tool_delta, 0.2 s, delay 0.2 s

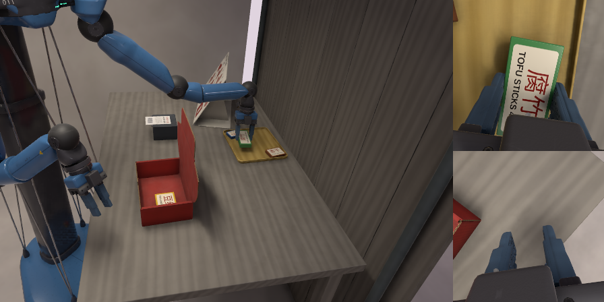R -305 689 695, 38 90 -20, -46 -1 -89, 34. L 145 791 1306, 0 98 -18, -99 -2 -15, 53. Base. Camera 843, 4 56 83, 100 -8 0

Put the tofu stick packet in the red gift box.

R500501500 L438520438480446514498 B500500500
